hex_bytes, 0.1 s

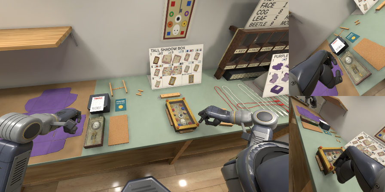R 301 532 306, -32 94 14, -73 -34 59, 0, tips 21 44 81, 17 47 124, 7 44 75, -10 40 66, -22 39 60. L -309 475 250, 0 100 0, 2 0 -100, 9, tips 18 -30 107, 18 -64 108, 7 -44 74, -10 -40 66, -22 -39 59. Base. Camera 619, 0 73 68, 100 0 0

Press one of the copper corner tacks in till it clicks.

7FF7FB811800800800FFF800800800800800800800800800800800800800800800800800800800800800E85800800800800800800800800800800800800800800800800800800
